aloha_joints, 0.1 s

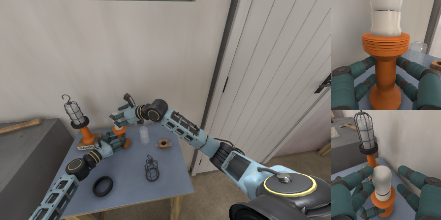R joints 37 28 -32 105 46 -52 90, 619 -62 207, 70 59 -41, 64 -77 0, 40, tips 19 -28 131, 19 28 131, -19 28 131, -19 -28 131. L joints 35 14 -44 64 125 -29 -5, 621 -45 72, 50 -86 -8, -86 -51 0, 26, tips 19 21 130, 19 -21 130, -19 -22 131, -19 21 130. Torso joints 646. Base. Camera 130 -42 580, 69 -38 -61, -48 -88 0
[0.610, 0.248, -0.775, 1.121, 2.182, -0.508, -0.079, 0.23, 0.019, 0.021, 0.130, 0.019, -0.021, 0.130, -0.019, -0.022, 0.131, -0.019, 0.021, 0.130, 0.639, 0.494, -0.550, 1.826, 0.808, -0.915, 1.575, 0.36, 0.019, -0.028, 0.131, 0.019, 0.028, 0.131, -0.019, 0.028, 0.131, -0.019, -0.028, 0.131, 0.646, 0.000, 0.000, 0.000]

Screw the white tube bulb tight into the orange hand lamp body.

[0.610, 0.245, -0.773, 1.117, 2.183, -0.510, -0.081, 0.10, 0.019, -0.009, 0.115, 0.019, 0.023, 0.100, -0.019, 0.024, 0.099, -0.019, -0.023, 0.102, 0.580, 0.478, -0.556, 1.807, 0.802, -0.794, 1.524, 0.36, 0.019, -0.028, 0.131, 0.019, 0.029, 0.131, -0.019, 0.027, 0.131, -0.019, -0.028, 0.131, 0.646, 0.000, 0.000, 0.000]
